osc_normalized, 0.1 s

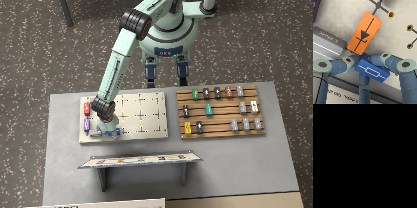R 493 -301 831, 0 0 -100, 0 100 0, 21, tips 0 -18 145, 17 9 145, -17 9 144. Base. Camera 1230 -128 2478, -46 2 -89, 7 100 -1

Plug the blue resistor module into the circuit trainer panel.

[0.000, 0.004, -0.017, 0.000, 0.000, 0.000, 0.91, 0.000, 0.000, 0.000, 0.000, 0.000, 0.000, 0.000, 0.000, 0.000, 0.000, 0.000, 0.000]
